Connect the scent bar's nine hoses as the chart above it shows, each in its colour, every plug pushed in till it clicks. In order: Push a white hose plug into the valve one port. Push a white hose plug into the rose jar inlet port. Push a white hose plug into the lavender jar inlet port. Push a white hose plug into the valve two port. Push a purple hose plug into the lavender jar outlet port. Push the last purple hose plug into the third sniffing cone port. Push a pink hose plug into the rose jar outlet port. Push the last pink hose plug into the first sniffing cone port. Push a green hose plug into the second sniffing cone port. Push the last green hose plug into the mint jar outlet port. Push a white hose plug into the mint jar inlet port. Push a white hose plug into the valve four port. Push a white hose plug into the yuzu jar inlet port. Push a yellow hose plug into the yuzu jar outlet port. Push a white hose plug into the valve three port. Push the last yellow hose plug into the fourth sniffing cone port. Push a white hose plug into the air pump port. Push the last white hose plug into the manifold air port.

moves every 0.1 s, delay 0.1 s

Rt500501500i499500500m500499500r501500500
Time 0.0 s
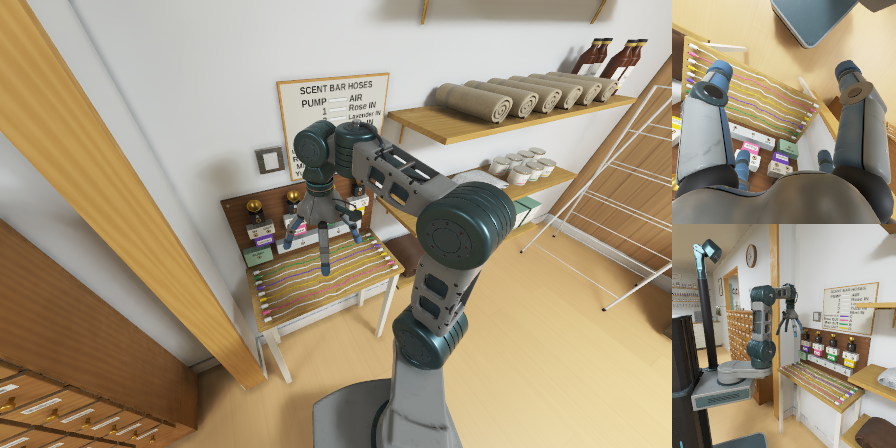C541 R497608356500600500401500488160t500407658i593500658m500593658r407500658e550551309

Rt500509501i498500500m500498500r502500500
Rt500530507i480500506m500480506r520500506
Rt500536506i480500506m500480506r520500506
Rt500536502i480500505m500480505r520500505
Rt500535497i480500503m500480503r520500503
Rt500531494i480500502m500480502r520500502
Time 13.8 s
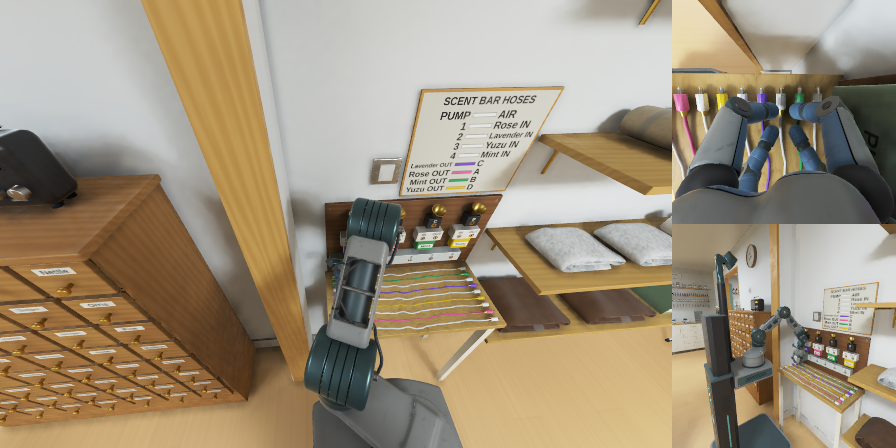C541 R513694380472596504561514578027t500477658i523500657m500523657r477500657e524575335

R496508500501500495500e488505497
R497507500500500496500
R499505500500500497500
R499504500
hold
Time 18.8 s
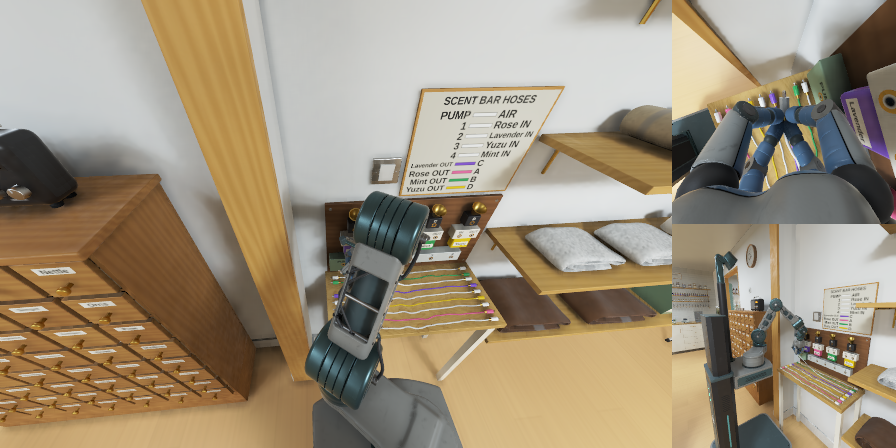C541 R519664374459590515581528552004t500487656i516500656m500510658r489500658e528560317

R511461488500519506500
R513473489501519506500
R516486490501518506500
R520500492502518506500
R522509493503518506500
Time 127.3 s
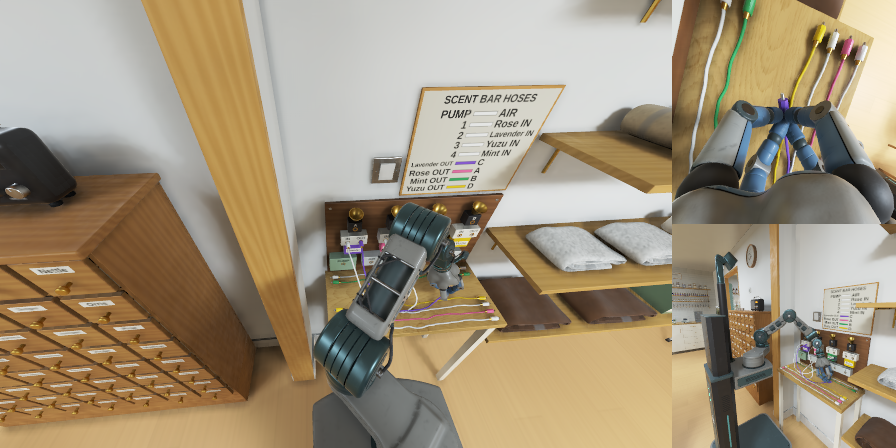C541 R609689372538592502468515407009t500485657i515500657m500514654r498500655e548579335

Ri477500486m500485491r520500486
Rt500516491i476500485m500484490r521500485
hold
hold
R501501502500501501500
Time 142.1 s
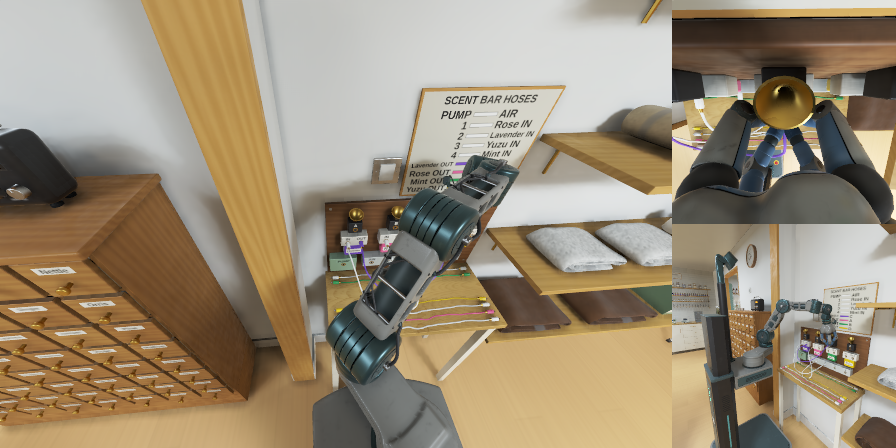C542 R592630392498596527576519438006t500485656i515500656m500510658r490500658e548563321

hold
Rt500525483i463500470m500459464r539500466
Rt500513492i478500486m500477482r521500483
Rt500497500i499500498m500502496r497500497
Rt500492502i508500501m500512499r488500500
Rt500491502i509500502m500513500r487500501
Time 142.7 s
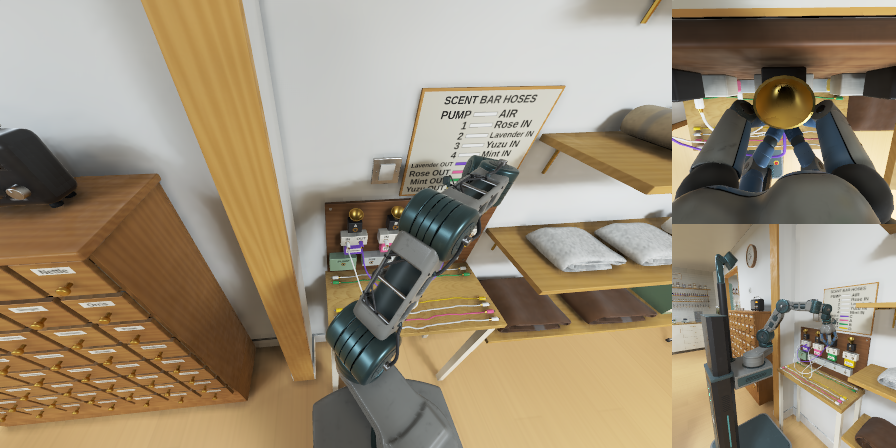C542 R592630392498596527576519438008t500485656i515500656m500512657r488500657e548563321

Ri509500502m500512501r487500502
Rt500498501i503500501m500504501r495500501
Rr499500500
R500499499t500501500r502500500
R500498498m500499500
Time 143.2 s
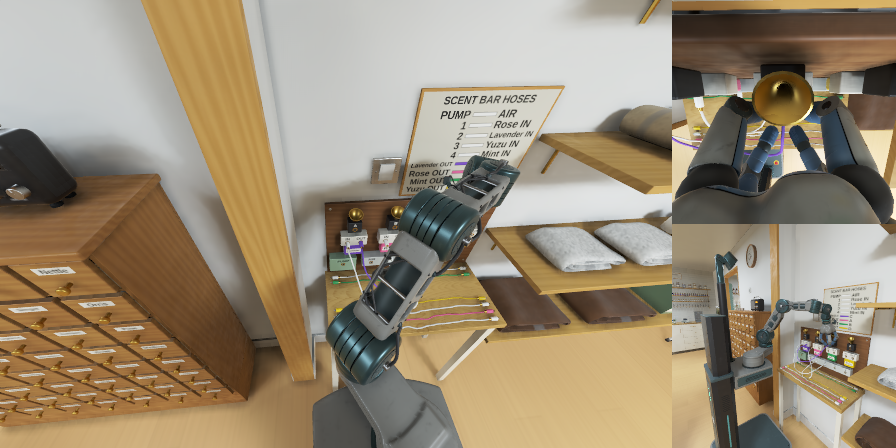C541 R592630392498596527576519438028t500477658i523500658m500524658r476500658e548562321

R500496494
R501494489
R501491482
R501488475
R499486468500497500500
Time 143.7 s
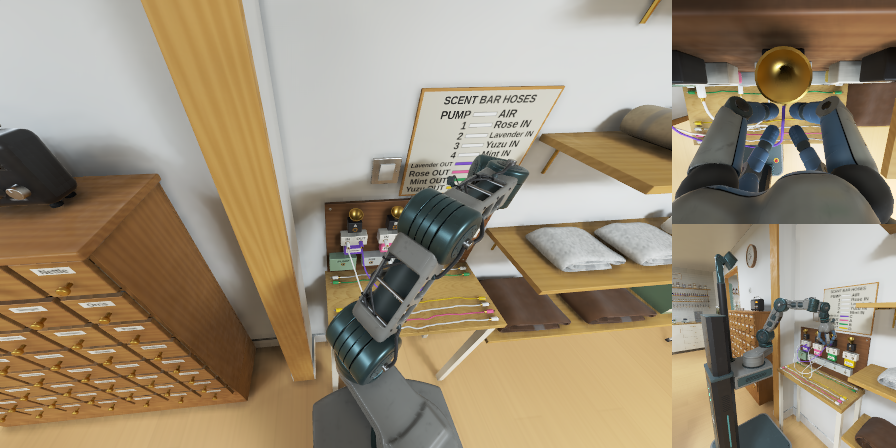C542 R593626386498596528576519438027t500477658i523500658m500523658r477500658e546561318

R496486463501494501500
R492488460502490501500
R487489457502486501500
R482491458502483501500
R479494460502481502500
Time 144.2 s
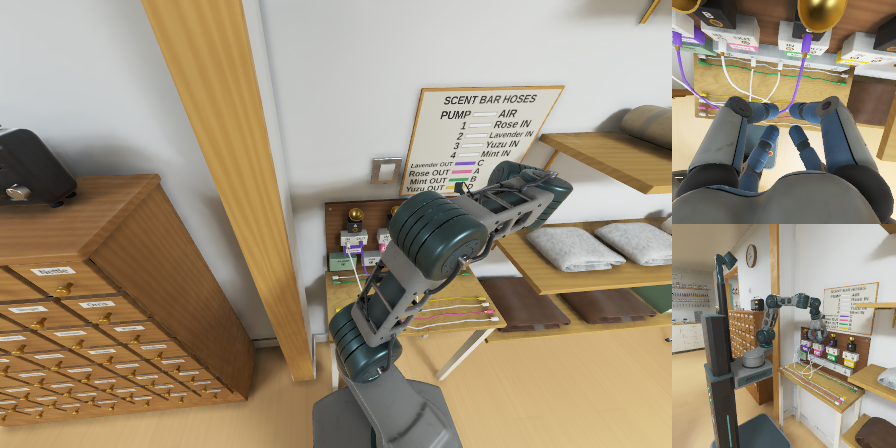C541 R589619365493595530585521452027t500477658i523500658m500523658r477500658e540555307

R475500465502480502500e492498486
R469507471501480502500
R463514477500480502500
R460520484500480501500
R457523487499480501500
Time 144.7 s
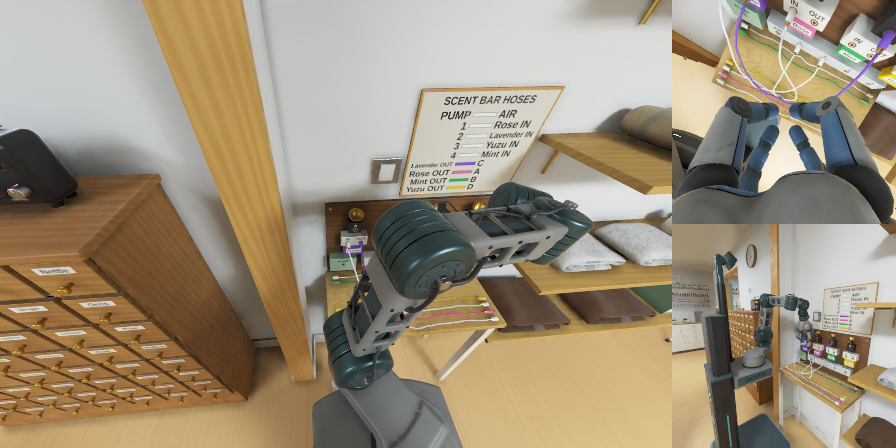C541 R573623350481594529596524486027t500477658i523500658m500523658r477500658e532553299

R455523487499481500500e471496488
R456523488499481500500e471496489
R457523490499481500500
R455522490499481500500
R454522489500481500500
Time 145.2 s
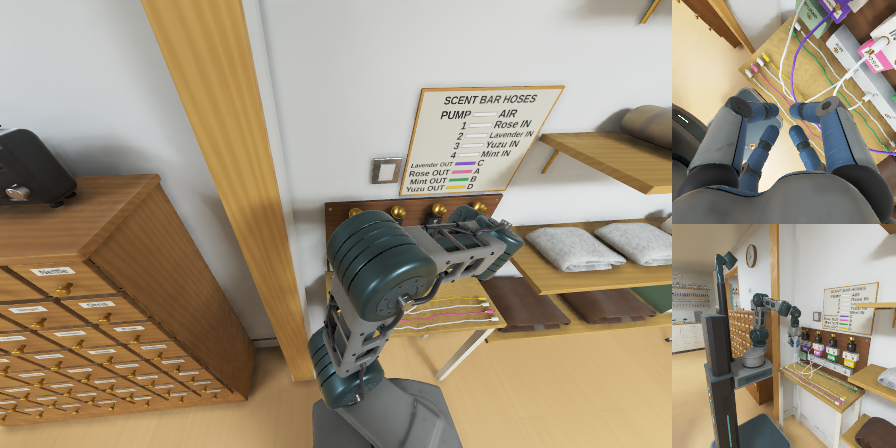C541 R549635343472594520595524520027t500477658i523500658m500523658r477500658e518552292

R455523491500481500500
R457524492500481499500
R463527494500483499500
R471532497500485499500
R480537502501487500500
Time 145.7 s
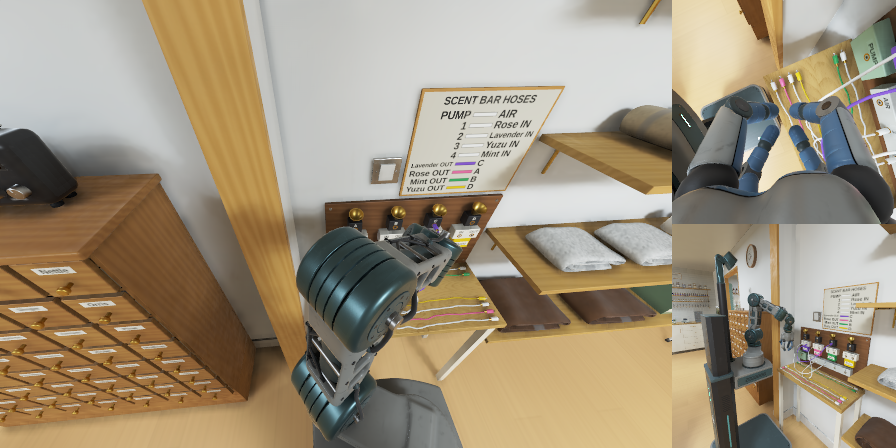C541 R527649339467594510583524550027t500477658i523500658m500523658r477500658e512551285

R488540505502489499500
R492542506502490499500
R494543507502490499500
R494543508502490499500e517515527
R494543508503491499500e516519526
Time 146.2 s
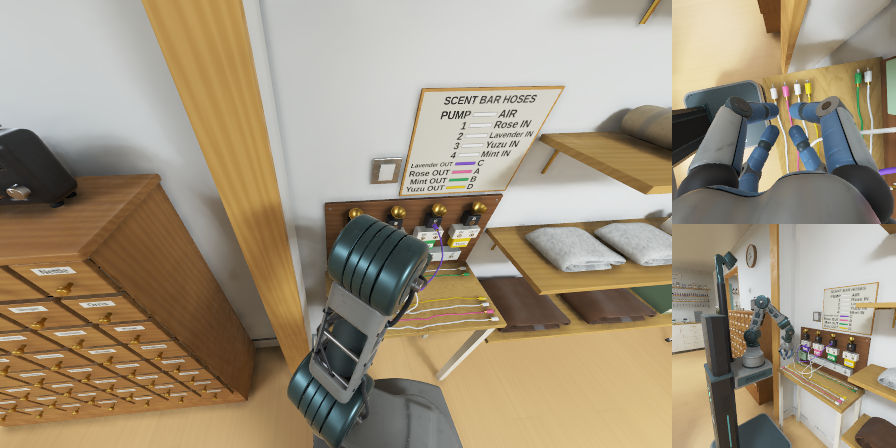C542 R521671341466594505571522567027t500477658i523500658m500523658r477500658e519555295

R494541507503492499500
R495537507502492499500
R496528506502494499500
R497518503502496500500
R499509501
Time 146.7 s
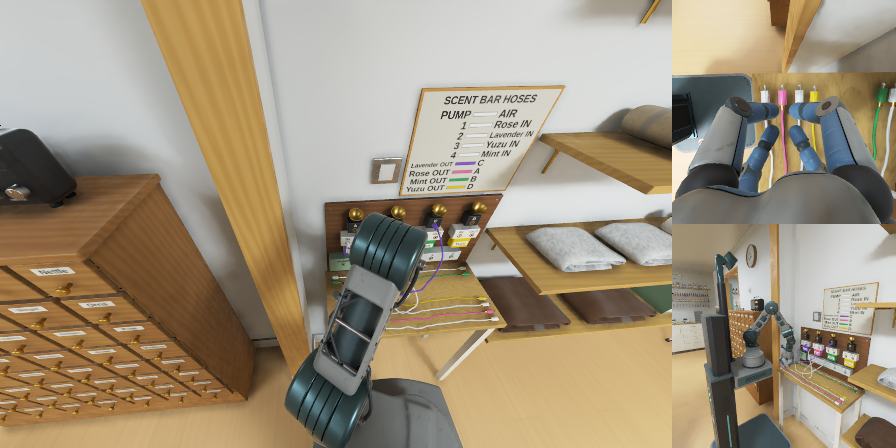C542 R518690344467594503561519577027t500477658i523500658m500523658r477500658e526565309

hold
hold
R500500500
hold
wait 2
R499501500499500498500
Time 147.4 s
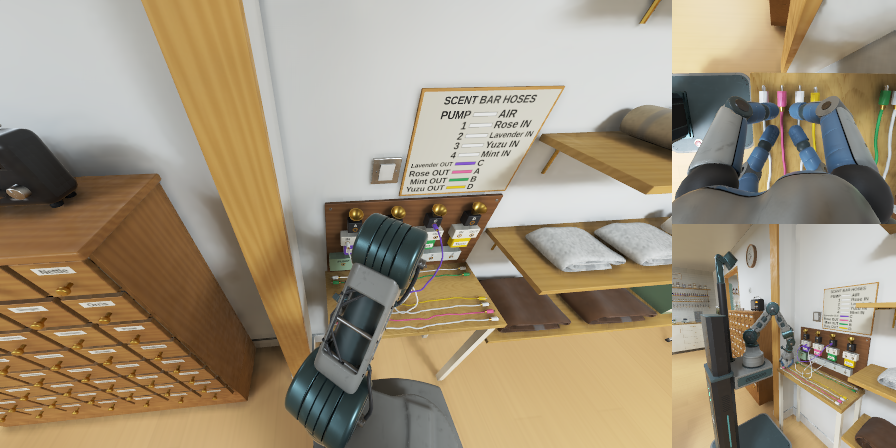C541 R518691345467594504560518578027t500477658i523500658m500523658r477500658e527567311

R498503500498500497500
R496506501498499496500
R494508501497499494500
R493509500497500493500
R494509500497500493500
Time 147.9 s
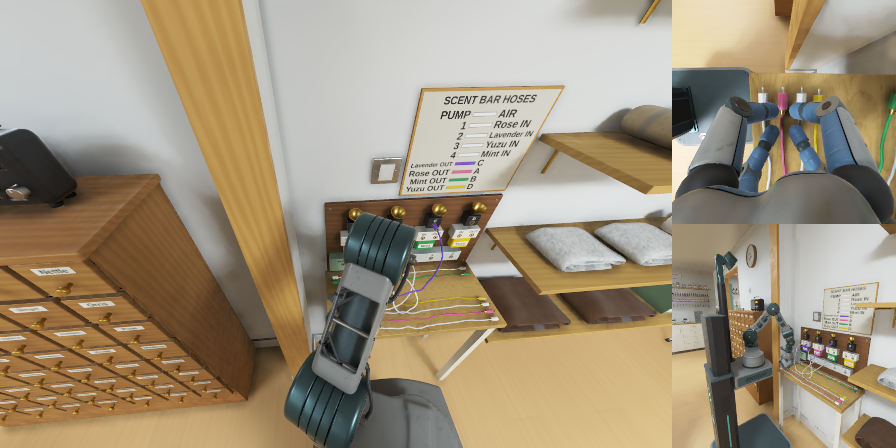C541 R516694345474596500561517578027t500477658i523500658m500523658r477500658e524568313

R496508500499500494500
R497507500500500496500
R498504499500500498500
R499503500500500499500
hold
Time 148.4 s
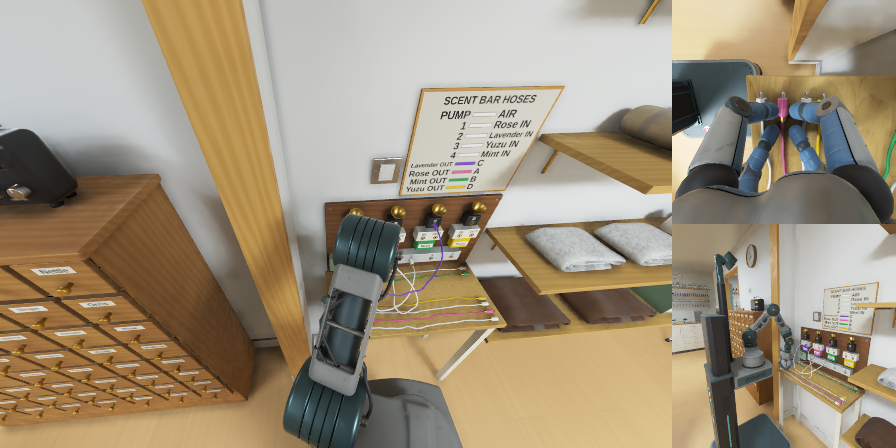C541 R515697345481598498562513577026t500477658i523500658m500523657r478500657e519569315

hold
Rt500506500i495500500m500496501r504500501
hold
R499503499t500506500i494500500m500496501r504500501
Rt500506500i494500500m500495500r505500500
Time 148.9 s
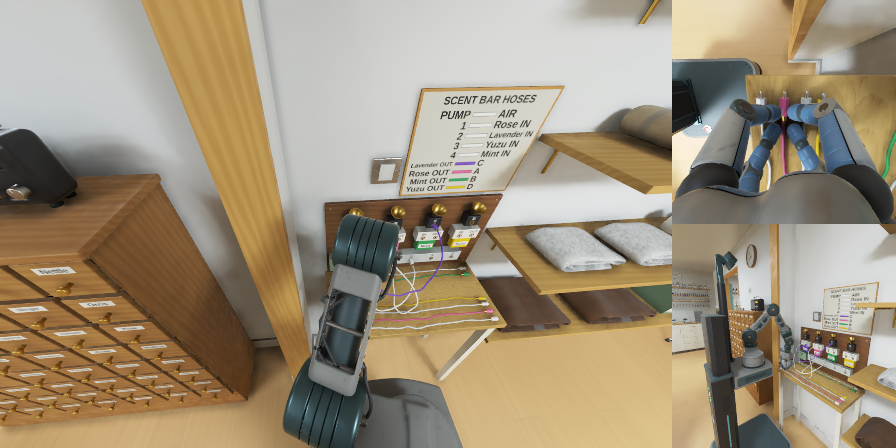C541 R515697345482598499562512577017t500482658i519500658m500519657r482500657e518569314

Rt500501500i499500500m500495500r505500500
Rm500495500r505500500
Rm500495500r505500500
Rm500495500r505500500
Rm500494500r506500500
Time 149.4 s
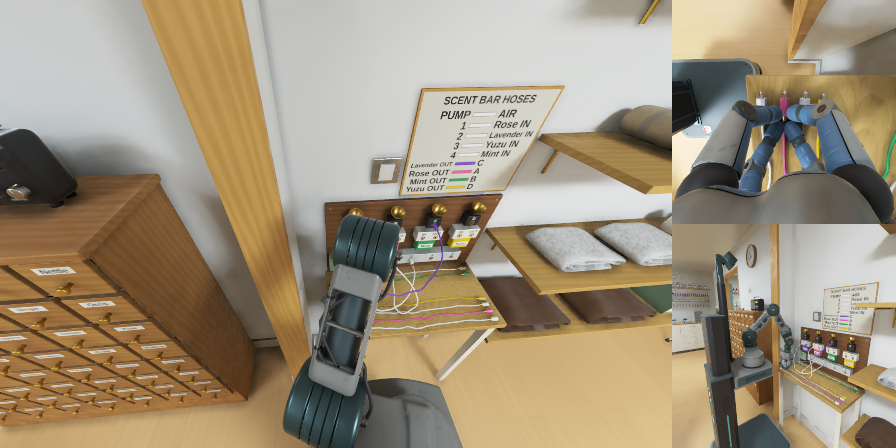C541 R515697345482598499562513577011t500484658i519500658m500513658r487500658e519569315

Rm500493499r507500499
Rt500505498i492500497m500492496r508500496
Rt500507497i490500496m500489494r511500494
Ri491500496
R499503500t500505498
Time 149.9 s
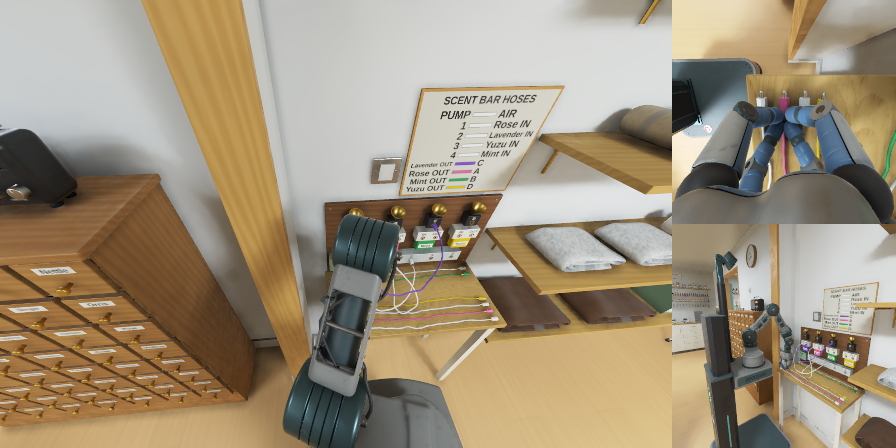C541 R515697345482598499562513577007t500486657i516500657m500512659r488500659e518569314

R499501500t500506498i491500496m500488494r512500494
R500498500499500502500t500507497i490500495m500487493r513500493
R501495500499500504500i488500494m500485492r515500492
R504490501500500506500t500508495i487500493m500484491r516500491
R505487500500500508500t500509495i486500493m500483490r518500490
R505487500499500509500t500510495i484500492m500482490
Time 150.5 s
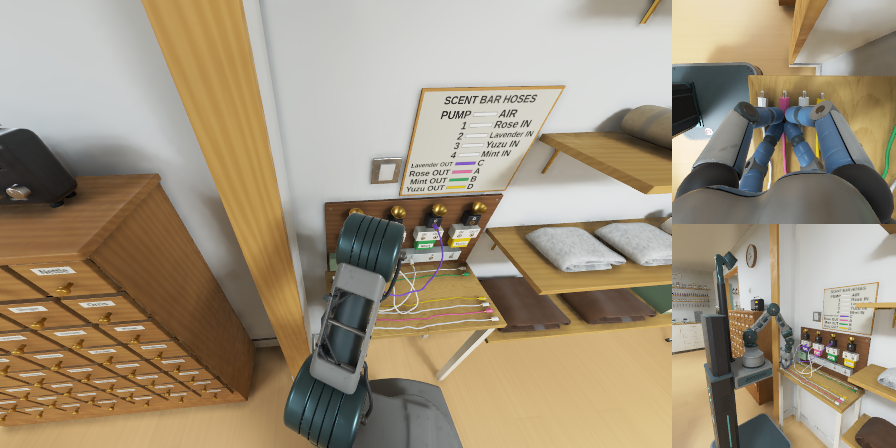C541 R515695345477597498562516577006t500486657i516500657m500512659r488500659e521568314

R505488501499500508500t500511495i483500491m500481489r520500489
R504491501499500506500t500512494i482500491m500479488r521500488
R502494500500500504500i481500489m500478487r522500487
Rt500511494i483500490m500480488r520500488
hold
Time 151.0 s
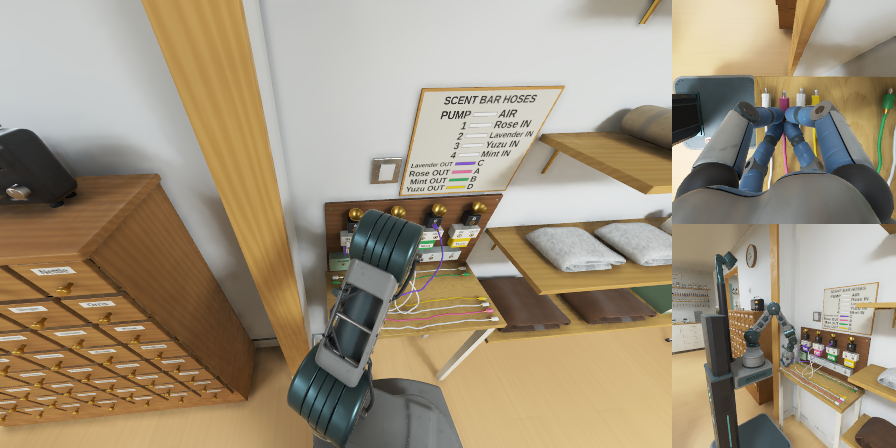C541 R517689345466594497559524577006t500486657i515500657m500512658r488500659e526566313

hold
R502497499500502501500t500514492i479500488m500476485r524500485
R504494497500504501500i478500487m500475485r525500484
R507488494500508502500t500515492m500475484
R509482491499511503500
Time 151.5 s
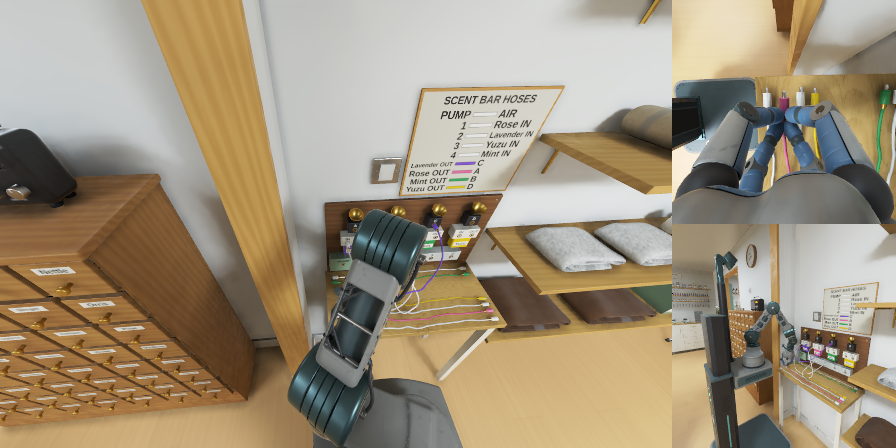C541 R518687344464593498562525574006t500486657i516500657m500511658r489500659e527566312

R511476489500515504500
R512473487500517505500t500516490i475500485m500473482r527500482
R512472486500518505500t500519488i471500481m500469478r532500478
R512472487501518505500t500520488i469500480m500467477r533500477e493488470
R512472487501518505500t500521487i468500479m500467476r534500475
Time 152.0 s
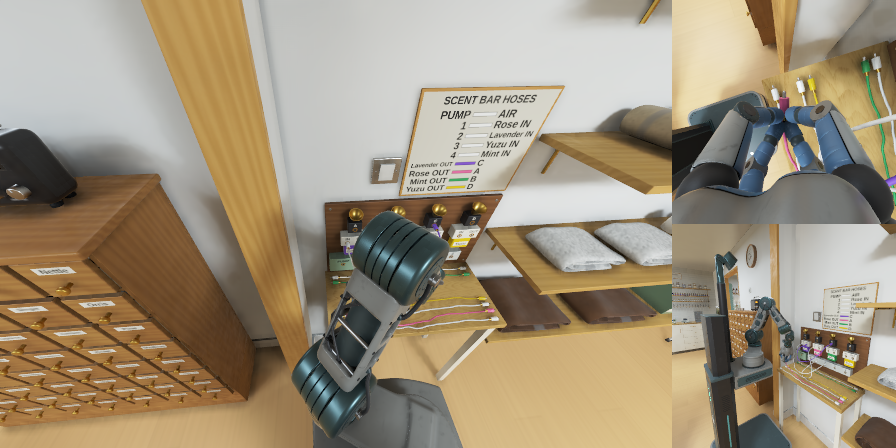C542 R524674338458590510579530554005t500486657i516500657m500511658r489500658e527558300

R512472487501518504500t500522487i467500478m500466475r535500475
R514474491501518503500t500522486i467500476m500465474r536500473
R516476494501518503500t500523485i466500475m500464473r536500472
R519478498500518502500t500524485i465500474m500464472r537500471
R523479502500519501500t500524484i464500473m500463471r538500470
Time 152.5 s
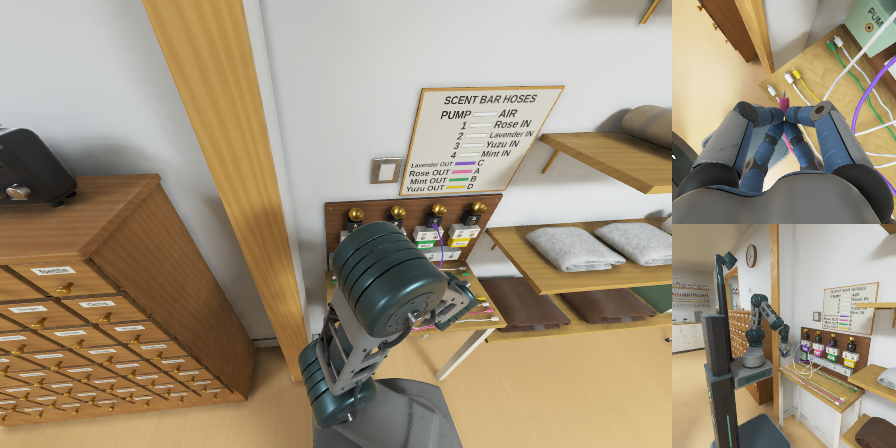C541 R531660334460587527591534526005t500486657i515500657m500510658r489500658e520553288

R524480505499519500500t500525484i463500473m500462470r539500469
R525481506499519499500t500526483i462500471m500461469r540500468
R525481506499519499500t500526482i461500470m500461467r540500466
R525481507499519499500t500527481i460500469m500460466r541500465
R524481508499519500500
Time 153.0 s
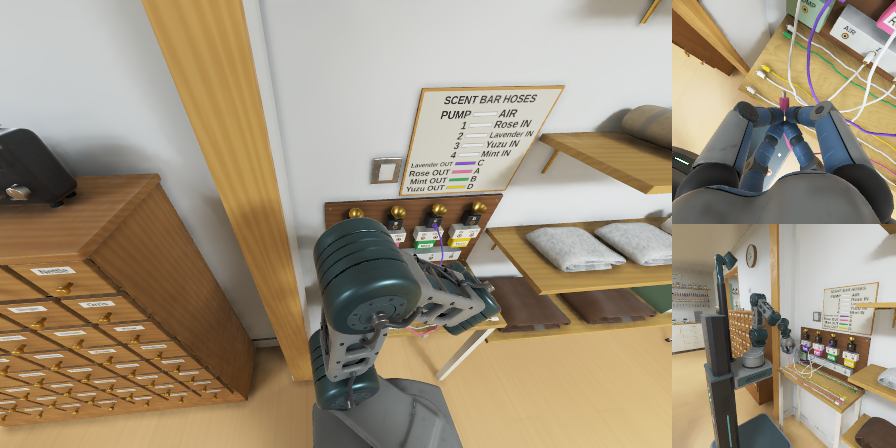C541 R544649336472588538594533492004t500486657i515500657m500510658r489500658e513551288

R522481508499519500500t500528480i459500467m500459464r543500463e493499501
R522481508499518499500t500529480i458500466m500458463r543500462
R522482510499518499500t500529479i457500465m500457462r544500461
R521487516499516500500t500530479i457500464m500457461r545500460
R518493523499514502500
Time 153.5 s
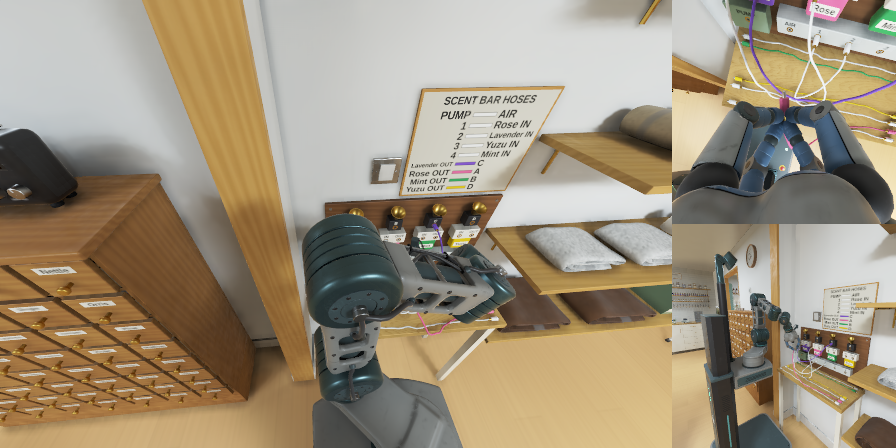C541 R557640342487589543586532460004t500486657i515500657m500509657r490500658e510551289

R515501532498510503500
R512509540498507504500
R510515546498505505500
R508518548498504505500
R506516546498503504500
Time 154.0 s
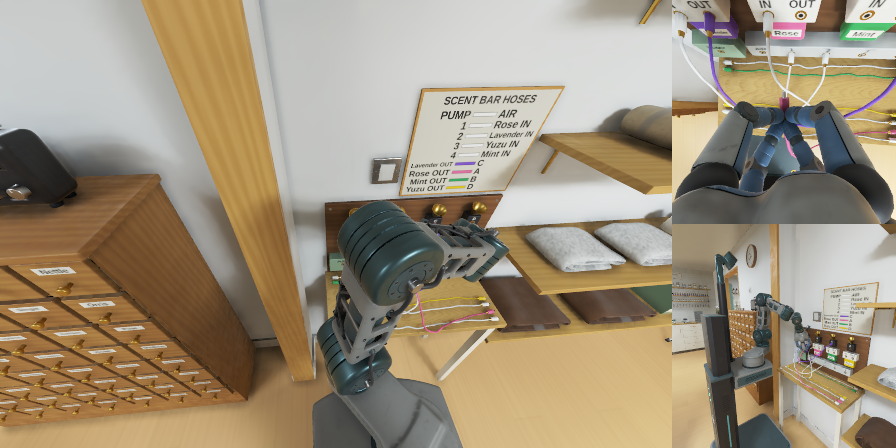C541 R564643361486590540576536446003t500486657i515500657m500509657r490500658e521551296

R504513542499502503500
R502508533500501502500
R500505524500500501500
R499502516
R499500509t500526483i462500471m500463469r539500468
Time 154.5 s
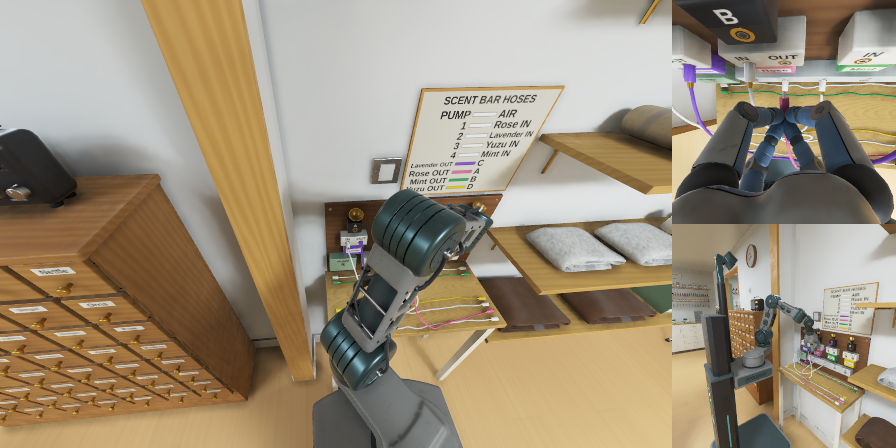C541 R565648379483591538573537443003t500486657i515500657m500509657r490500658e534555309

R500499504501500500500t500522486i467500477m500467475r535500474
hold
Rr535500474
hold
hold
R500500502498500500500
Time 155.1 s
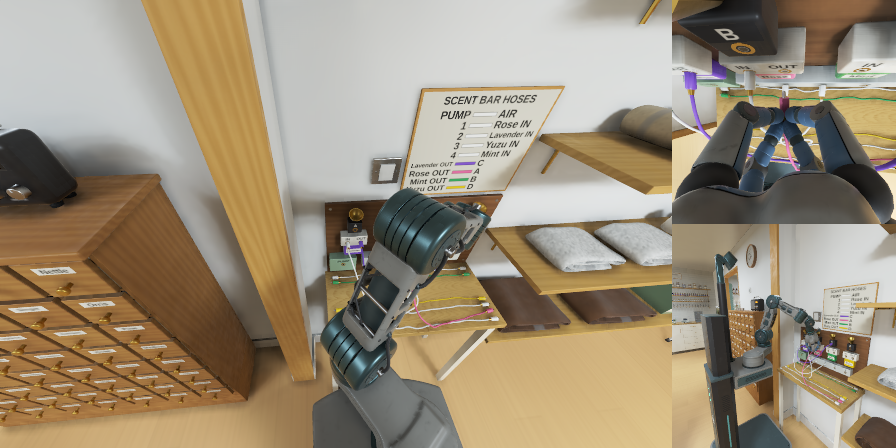C541 R565648381483591539573538444004t500486657i515500657m500509657r489500658e535555310

R500498504496500500500
R500497507492501499500
R499496510490501499500
R499496512490501499500
R499497511491500499500
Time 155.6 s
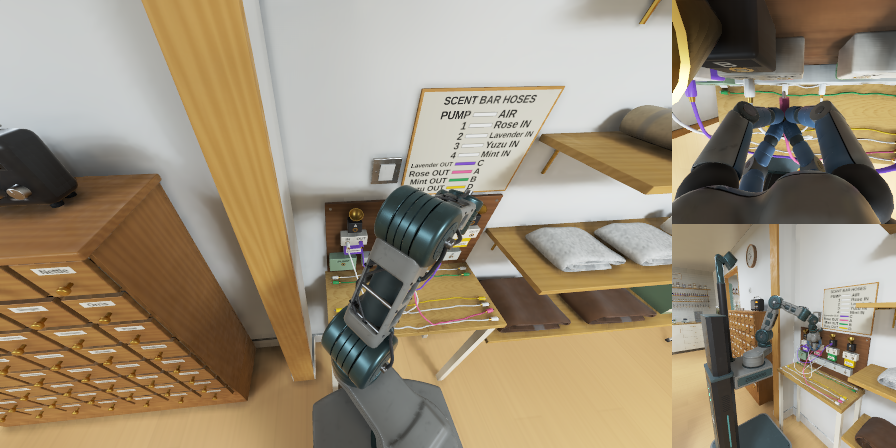C541 R564647384484595528573530439004t500486657i515500657m500509657r489500658e536556313

R499498509495500499500
R499499507
R499499505502500500500
R500499504503500500500
R500500503504500500500t500523485i465500475m500465473r537500471
